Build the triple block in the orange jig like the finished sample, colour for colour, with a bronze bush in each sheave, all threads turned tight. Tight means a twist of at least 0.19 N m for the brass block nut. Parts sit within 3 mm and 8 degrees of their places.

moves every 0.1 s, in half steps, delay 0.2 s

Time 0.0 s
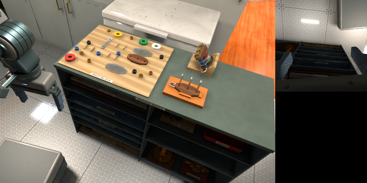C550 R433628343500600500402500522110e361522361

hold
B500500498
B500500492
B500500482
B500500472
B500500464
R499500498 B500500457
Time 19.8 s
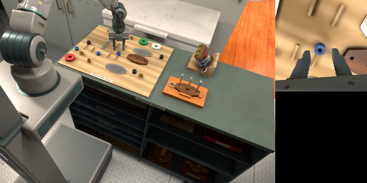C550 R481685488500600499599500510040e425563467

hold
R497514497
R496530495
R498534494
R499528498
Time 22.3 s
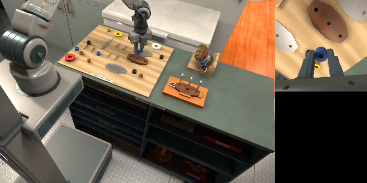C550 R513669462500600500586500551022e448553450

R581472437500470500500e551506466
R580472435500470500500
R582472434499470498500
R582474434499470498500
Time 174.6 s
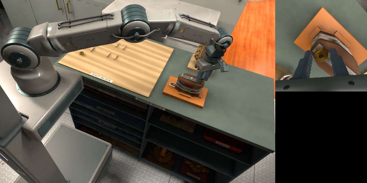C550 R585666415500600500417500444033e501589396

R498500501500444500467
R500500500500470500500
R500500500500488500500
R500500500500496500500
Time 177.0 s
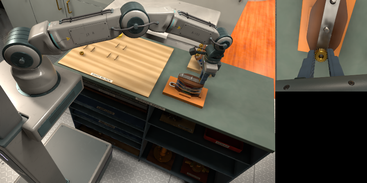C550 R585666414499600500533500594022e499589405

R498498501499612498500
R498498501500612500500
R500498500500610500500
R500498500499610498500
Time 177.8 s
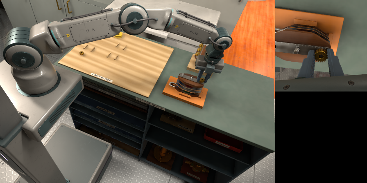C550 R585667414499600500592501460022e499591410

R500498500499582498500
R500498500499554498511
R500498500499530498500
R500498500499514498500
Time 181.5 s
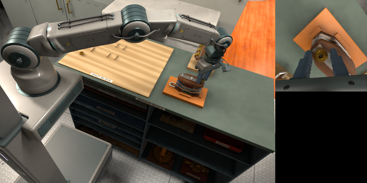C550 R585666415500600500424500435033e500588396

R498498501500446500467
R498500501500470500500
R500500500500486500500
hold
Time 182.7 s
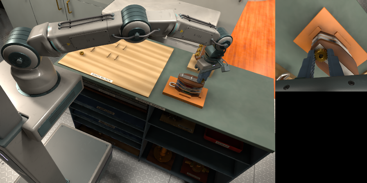C550 R585666415500600500403500476022e500589398

R500500500499612498500
R500500500499612498500
R500500500500610500500
R498500501499610498500
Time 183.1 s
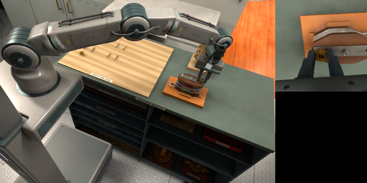C550 R585667415500600500416500555022e500588401

R498500501499612498500
R498500501500612500500
R498498501500612500500
R498498501500612500500
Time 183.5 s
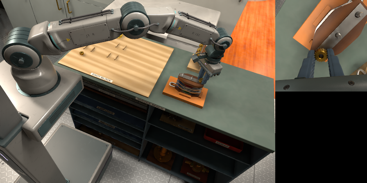C550 R585667414500600500483500599022e500588403

R498498501500612500500
R499498503499612498500
R499498503499612498500
R501498502499610498500
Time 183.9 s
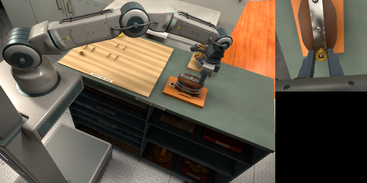C550 R585667414500600500561500580022e499589406

R500498500500610500500
R500498500501612497500
R501498502499612498500
R501498502499612498500
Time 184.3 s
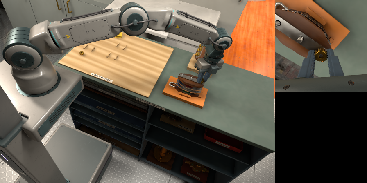C550 R584667414500600500599500511022e499590408

R500498500499612498500
R500498500499612498500
R500498500499606498500
R500498500499582498500
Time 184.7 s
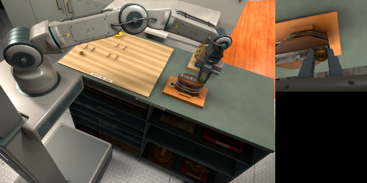C550 R584667415499600500582501442022e499591410

R500498500499554498511
R500498500499530498500
R500498500499514498500
hold
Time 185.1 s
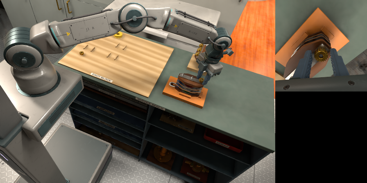C550 R584667415500600500540500408033e498591412

hold
R500502500500454500500
R500500500501410502500
R499500498499390503500
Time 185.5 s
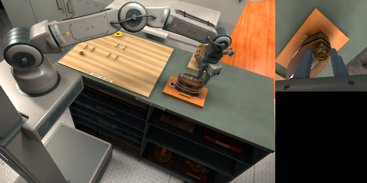C550 R585667415500600500549500413033e498591412

R499500498498388501500
R500500500500388500500
R500498500500390500500
R500500500501390502500
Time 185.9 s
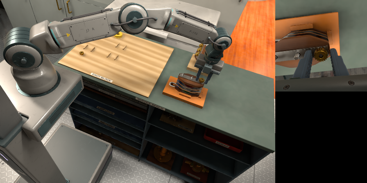C550 R585667415500600500597500475033e499590409

R498500501501388502500
R498502501501388502500
R500500500500388500500
R500500500500388500500
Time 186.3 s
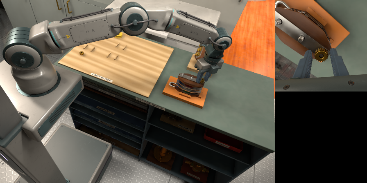C550 R584667415500600500584500554033e499589407

R500498500500388500500
R500500500500388500500
R500500500498390501500
R500500500498390501500
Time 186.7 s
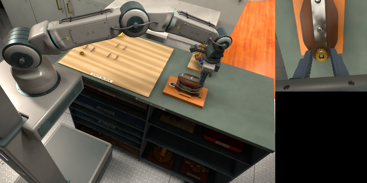C550 R585667415500600500518500598033e499588404

R498500501501388502500
R499500498501388502500
R500500500500388500500
R501500502500388500500
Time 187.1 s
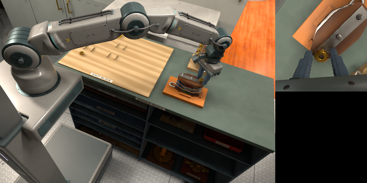C550 R585667414500600500441500580033e500588401

R500498500500388500500
R499500498500390500500
R500500500500390500500
R498500501500388500500
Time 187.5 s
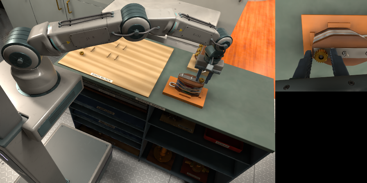C550 R585667414500600500401500512033e500588399

R498500501500388500500
R500500500500388500500
R500500500498394501500
R500500500498418501500
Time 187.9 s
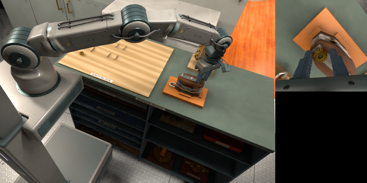C550 R584667414500600500424500435033e501588396

R501500502500446500467
R500500500500470500500
R500500500500486500500
hold
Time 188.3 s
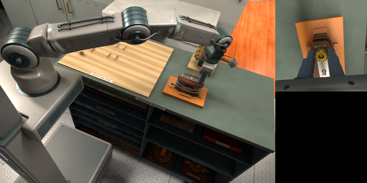C550 R585667415500600500459500409023e501589395

hold
R500500500500546500500
R500500500500592500500
R500500500500610500500
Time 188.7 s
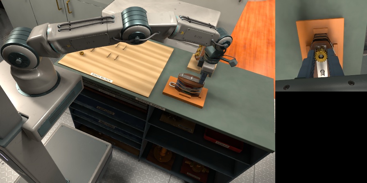C550 R585667415500600500450500413022e501589396

R500500500502610499500
R500500500502612499500
R500500500499612498500
R500500500499612498500
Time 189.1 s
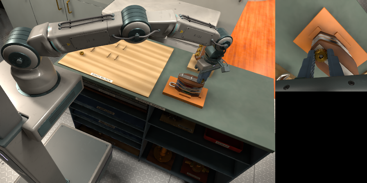C550 R585667415500600501403500476022e500589398

R500500500499612498500
R499500498500612500500
R500498500500612500500
R500498500499612498500
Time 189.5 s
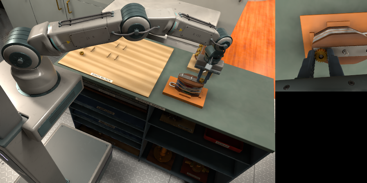C550 R585667415500600500416500555022e500589400

R500498500499610498500
R500498500499610498500
R500498500500612500500
R500498500500612500500
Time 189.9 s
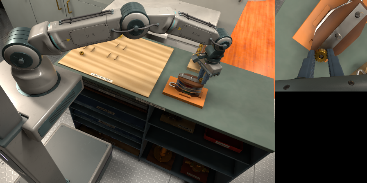C550 R585667415500600500483500598022e500588403

R500498500499612498500
R500498500499612498500
R500498500499612498500
R500498500500610500500
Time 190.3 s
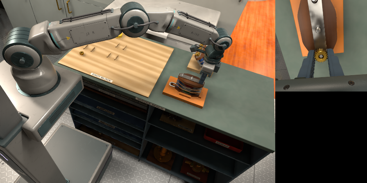C550 R585667415500600500560500580022e499589406

R500498500499610498500
R500498500499612498500
R500498500499612498500
R500498500499612498500
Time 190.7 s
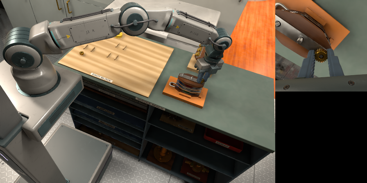C550 R585667414500600500599500511022e499590408

R500498500499612498500
R500498500499612498500
R500498500499606498500
R500498500499582498500
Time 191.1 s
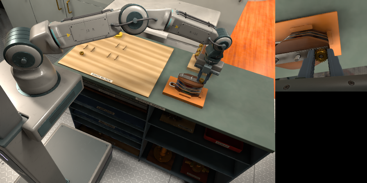C550 R584667415499600500576501435022e499591410

R500498500499554498511
R500498500499530498500
R500498500499514498500
R500500500500506500500
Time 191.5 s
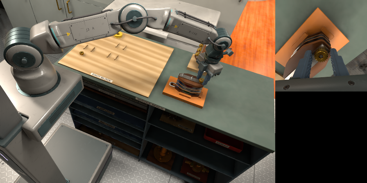C550 R585667415500600500540500408033e498591411

hold
hold
hold
R500500500500454500500
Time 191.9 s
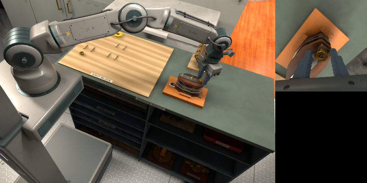C550 R585667415500600500537500407033e498591411

R500500500500408500500
R499500498500388500500
R499500498500388500500
R500500500500388500500
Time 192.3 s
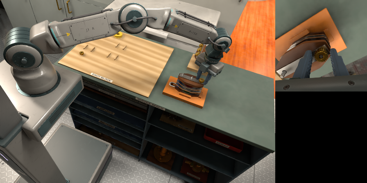C550 R585667414500600500579500439033e499590410

R498500501498388501500
R498500501498388501500
R500500500501388502500
R500500500501386502500
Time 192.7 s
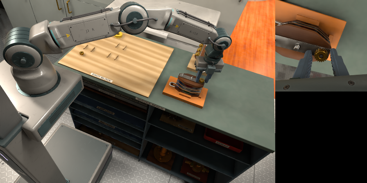C550 R584667415500600500599500516033e499589408

R500500500500386500500
R500498500500388500500
R500498500500388500500
R500500500498388501500
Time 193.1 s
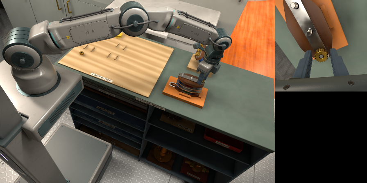C550 R585667415500600500554500584033e499588405

R498500501498388501500
R498500501501388502500
R500500500501388502500
R500500500500388500500
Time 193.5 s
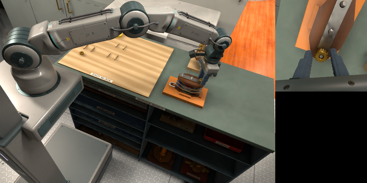C550 R584667415500600500485500599033e499588404

R501500502500388500500
R500500500500388500500
R499502498498388501500
R500500500500388500500
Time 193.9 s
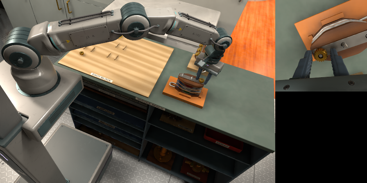C550 R585667415500600500412500548033e500588400

R498498501500392500500
R500500500500416500500
R500500500500446500467
R498500501500470500500
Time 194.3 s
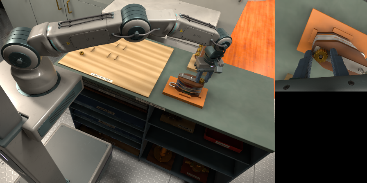C550 R585667414500600500403500476033e500588398

R500498500500486500500
hold
hold
hold
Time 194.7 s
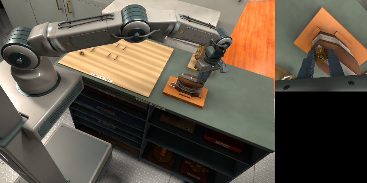C550 R585667415500600500407500462023e500588397

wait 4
R500496500
hold
hold
R500496500500542500500
R500496500500586500500
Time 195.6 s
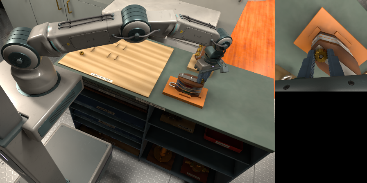C550 R585667415500600500407500462022e500588397

R500496500500604500500
R500496500500604500500
R500496500500604500500
R500496500500604500500
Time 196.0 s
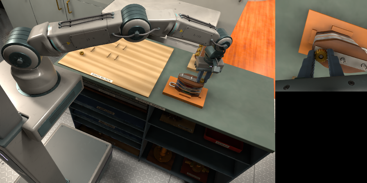C550 R585667415500600500401500511022e500589399

R500496500499606498500
R500496500499606498500
R500496500499604498500
R500496500500604500500
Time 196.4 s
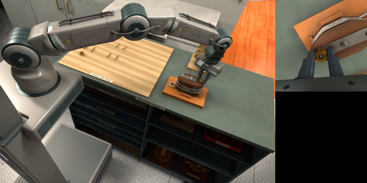C550 R585667415500600500444500583022e500588402

R500496500499604498500
R498496501499606498500
R500496500499606498500
R500496500500600500500
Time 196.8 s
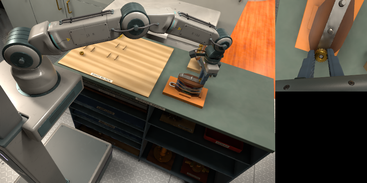C550 R585667415500600500517500599022e499589404

R500496500500580500500
R498496501499560498500
R498496501499548498500
R500496500500546500500
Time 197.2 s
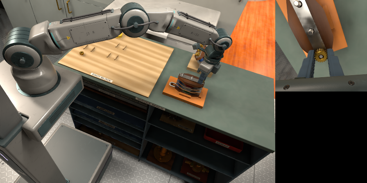C550 R585667415500600500573500568022e499589406

R500496500500546500500
R500496500500544500500
R500496500499534498500
R500496500501522497500
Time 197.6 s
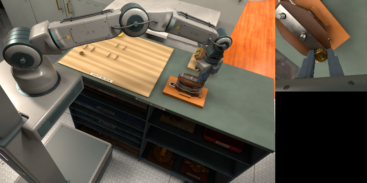C550 R585667415499600500592501540022e499590407

R500500500500496500500
hold
hold
hold
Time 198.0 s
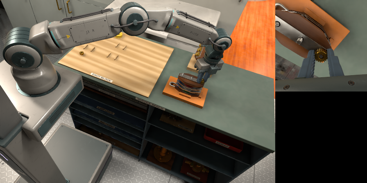C550 R585667415500600500595500531022e499590407

hold
R498498501500512500500
R498498501500524500500
R498498501500530500500
R500498500500530500500
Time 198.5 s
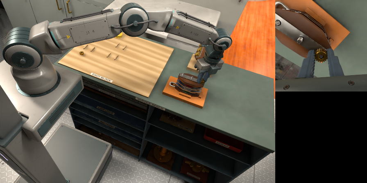C550 R585667414500600500596500528022e499590408

R500498500500532500500
R500498500500532500500
R500498500500532500500
R500498500500530500500
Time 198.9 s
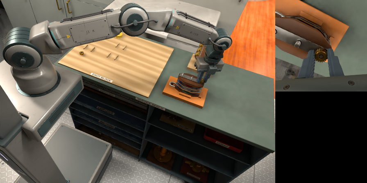C550 R584667414499600500600501507022e499591408

R500498500500520500500
hold
hold
R501498502500502500512
